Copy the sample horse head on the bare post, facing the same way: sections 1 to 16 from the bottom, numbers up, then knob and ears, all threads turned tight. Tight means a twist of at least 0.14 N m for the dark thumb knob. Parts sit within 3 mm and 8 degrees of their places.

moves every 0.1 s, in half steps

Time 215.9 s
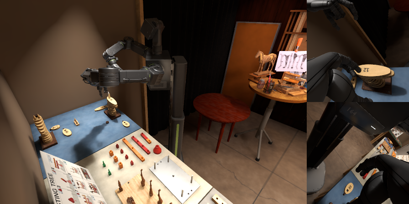C531 R427624556496600494577499436068t513499605i520579605m506579606r492534555l482533550e444569635 L408634505505600499491500400053t512493605i520428605m505428605r492467555l482467550e450573430

R354572535492548512500e485544500 L531498319502388504500e687556367
R364592533494546511500e479552492 L529500320499388503500e692582389
R374610531496542511500e474560485 L526500317497388503500
R383622527496540511500e471566478 L525500315494388502500
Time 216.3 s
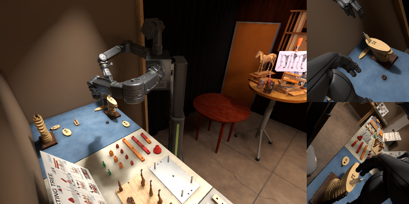C531 R403636561490599492558499419068t513499605i520579605m506579606r492534555l482533550e441577634 L413634476503600503551501414053t512493605i520428605m505428605r492467555l482467550e481584410

R396634525496536511500e472574475 L526500317494386502500
R406642523496532511500e471582469 L525502321494390501500
R420650521498528510500e473590464 L523508346494404501500
R435656517499522509500e478598459 L519520377494424501500
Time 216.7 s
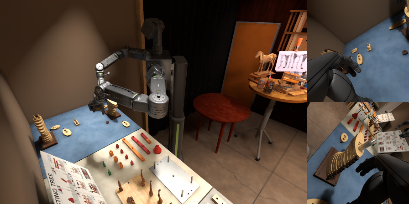C531 R387658564484598492542499409068t513499605i520579605m506579606r492534555l482533550e437590629 L417634448500600503591501458053t512493605i520428605m505428605r492467555l482467550e506599408

R455664511501516506500e481604451 L512542421496450500500
R475664507e489606448 L507560456
R491644504500504504500e495594454 L505552481
R501616502500502504500e501576462 L503530492496496500500
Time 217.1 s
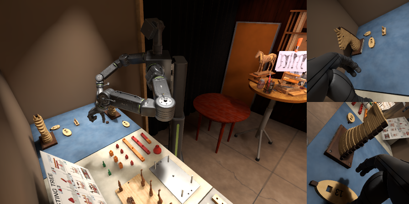C531 R380684565482598493536500407068t513499605i520579605m506579606r492534555l482533550e434606622 L418642437500600502598500479053t512493605i520428605m505428605r492467555l482467550e512603409

R503572501 L504510498
R504536500
hold
hold
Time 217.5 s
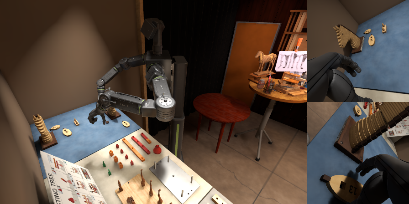C531 R380693565481598493535500406068t513499605i520579605m506579606r492534555l482533550e434612619 L418643437500600500598500480053t512493605i520428605m505428605r492467555l482467550e512603409

hold
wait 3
L502498504
R502498504
hold
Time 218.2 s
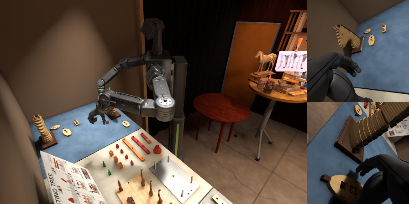C531 R380693566480598493535500406068t513499605i520579605m506579606r492534555l482533550e434612619 L418643437500600500598500480053t512493605i520428605m505428605r492467555l482467550e512603409

L502498504
hold
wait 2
R503518501497500499500t500505500i500495500m500495500
R505532502495500498500t500511500i500489500m500490500
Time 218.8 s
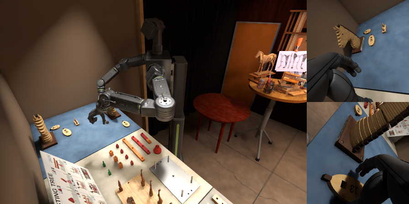C531 R380695566481598492535500406063t513501605i520577605m506577606r492534555l482533550e435613619 L418643437500600500598500480053t512493605i520428605m505428605r492467555l482467550e512603409

R505534502495500498500t500511500i500489500m500489500
Rt500511500i500489500m500488500e507530491
Rt500510500i500488500m500488500
Rt499500500i500494500m500499499
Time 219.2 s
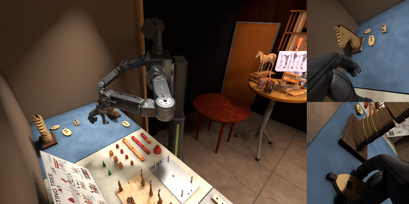C531 R381697565481598490535497406042t513510605i520564606m506565606r492534555l482533550e436617617 L418643437500600500598500480053t512493605i520428605m505428605r492467555l482467550e512603409

Rt500509499i500499499m499497498r500500499l500500499
Rt501517497i500496499m499494497r500500497l500500498
Rt502523496i500493499m499490498l501500498
Rt502520496m500490498l501500498
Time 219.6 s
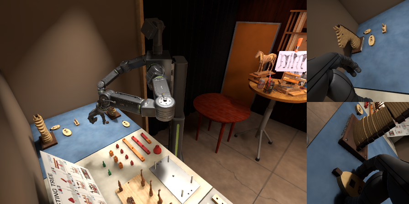C531 R381698566482598490535497406038t513515604i520564605m505567605r492534553l482533548e436618617 L418643437500600500598500480053t512493605i520428605m505428605r492467555l482467550e512603409

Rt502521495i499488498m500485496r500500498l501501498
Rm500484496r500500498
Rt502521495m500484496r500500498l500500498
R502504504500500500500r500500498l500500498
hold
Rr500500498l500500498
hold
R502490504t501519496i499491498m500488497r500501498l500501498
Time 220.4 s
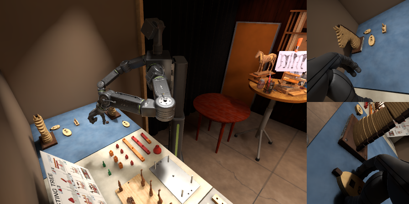C531 R381698565482598490535497406037t513514604i520563605m505566605r492534548l482534544e436618617 L418643437500600500598500480053t512493605i520428605m505428605r492467555l482467550e512603409

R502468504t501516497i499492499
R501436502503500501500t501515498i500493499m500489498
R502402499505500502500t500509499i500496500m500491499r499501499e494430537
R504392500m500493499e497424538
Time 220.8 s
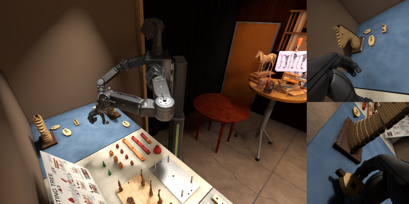C531 R380690566481598492535499406036t513514605i520561605m505564606r492535547l482535543e435612621 L418643437500600500598500480053t512493605i520428605m505428605r492467555l482467550e512603409

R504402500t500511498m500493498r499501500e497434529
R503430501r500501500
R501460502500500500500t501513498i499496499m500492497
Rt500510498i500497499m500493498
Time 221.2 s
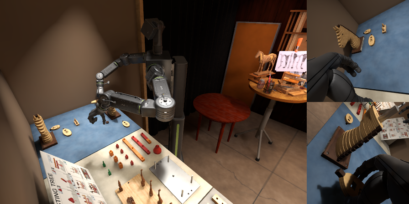C531 R381677565481598493535500406036t513514604i520561605m506564606r492536547l482535543e435603625 L418643437500600500598500480053t512493605i520428605m505428605r492467555l482467550e512603409

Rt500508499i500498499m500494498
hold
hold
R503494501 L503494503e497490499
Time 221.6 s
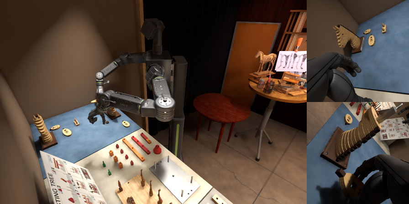C531 R380676565480598493535500406037t513513604i520561605m506564605r492536547l482535543e435603626 L418643437500600500598500480053t512493605i520428605m505428605r492467555l482467550e512603409

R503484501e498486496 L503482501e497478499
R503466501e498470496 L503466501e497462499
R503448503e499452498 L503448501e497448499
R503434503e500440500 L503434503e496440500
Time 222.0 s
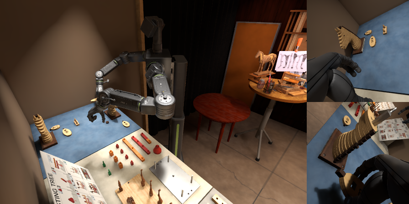C531 R380672565481598493535500406037t513513604i520561605m506564605r492536547l482535543e435599626 L418639437500600500598500480053t512493605i520428605m505428605r492467555l482467550e512599409

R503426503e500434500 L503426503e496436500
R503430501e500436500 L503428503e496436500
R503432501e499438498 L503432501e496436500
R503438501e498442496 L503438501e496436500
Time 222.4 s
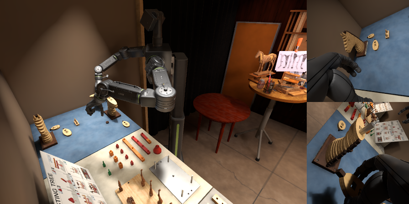C531 R381661565480598493535500406037t513513604i520561605m506564605r492536547l482535543e435588626 L418627437500600500598500480053t512493605i520428605m505428605r492467555l482467550e512589409

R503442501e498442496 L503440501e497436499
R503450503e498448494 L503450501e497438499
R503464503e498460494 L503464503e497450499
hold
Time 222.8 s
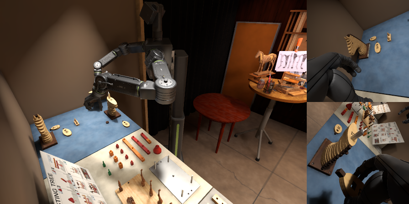C531 R381652565481598493535500406037t513513604i520561605m506564605r492536547l482535543e435579626 L418619437500600500598500480053t512493605i520428605m505428605r492467555l482467550e512579409

hold
hold
L501496502
hold
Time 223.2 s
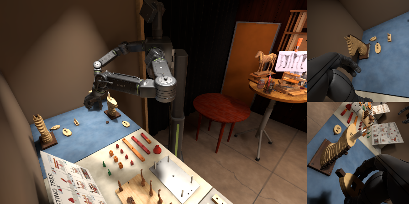C531 R381651565481598493535500406037t513513604i520561605m506564605r492536547l482535543e435578626 L418618437500600500598500480053t512493605i520428605m505428605r492467555l482467550e512577409

L503496501
hold
B500500508
B501501523
B502501540
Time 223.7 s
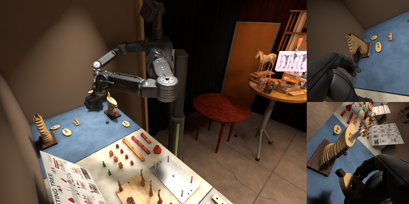C531 R380651562481598492538500407037t513513604i520561605m506564605r492536547l482535543e433578623 L421618435500600500598500482053t512493605i520428605m505428605r492467555l482467550e515577408

B503502554
R501498497 B503502565
B503502570
B503502568
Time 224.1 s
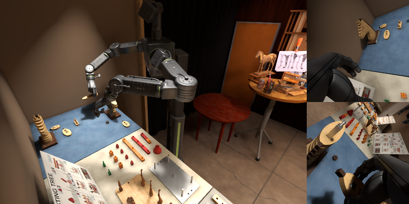C531 R376651536482598489553500415037t513513604i520561605m506564605r492536547l482535543e418578606 L439618418500600500600500500053t512493605i520428605m505428605r492467555l482467550e536578409

B503502561
L502498506500500500500 B502502550
B501501534
B501500516
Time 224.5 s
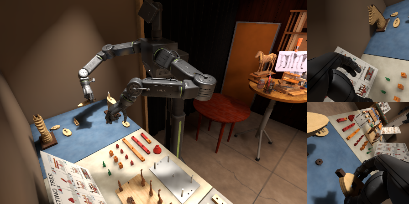C531 R377651514484598487565500424037t513513604i520561605m506564605r492536547l482535543e408578590 L456618407500600500599500514053t512493605i520428605m505428605r492467555l482467550e554578412

hold
hold
hold
L503498501
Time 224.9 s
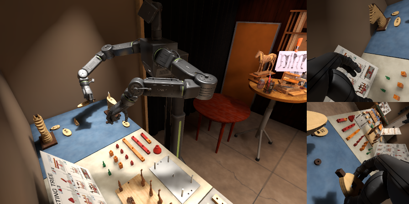C531 R377651514484598486565500424037t513513604i520561605m506564605r492536547l482535543e407578589 L456618407500600500599500515053t512493605i520428605m505428605r492467555l482467550e555577412

hold
hold
hold
hold
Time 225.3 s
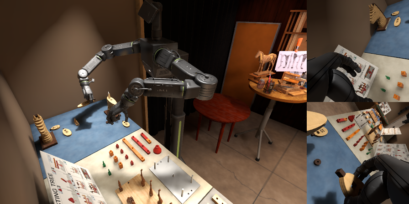C531 R377651514484598487565500424037t513513604i520561605m506564605r492536547l482535543e407578589 L457618406500600500599500515053t512493605i520428605m505428605r492467555l482467550e555577412

R510468509500492500500
R520440515500482500500
R537422525500466500500
R554426535500452500500t501510499i499498500e503460532
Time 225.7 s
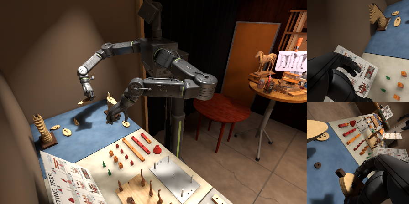C531 R379644515485598485571500430037t513513604i520561605m506564605r492536547l482535543e407574592 L457618406500600500599500515053t512493605i520428605m505428605r492467555l482467550e555577412

R576450550500430500500t501511498e504472529
R592472563499412498500t501512498i499497500m500493498e503482523
R604490570501400497500t500512498e504490520
R610498572501394497500e503478512 Le495498498
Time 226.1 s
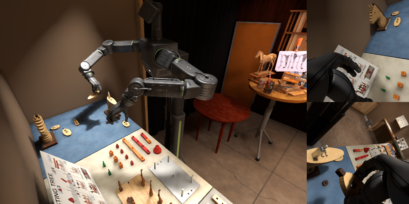C531 R393638524492598480594501466036t514514604i519562605m506564605r492536547l482535543e408570597 L457618407500600500599500515053t512493605i520428605m505428605r492467555l482467550e555577412

R612500574501394497500e501460502 Le497500499
R611498570501396497500e498446490
R597498563501408497500e497446484
R579498551501426497500e498462486
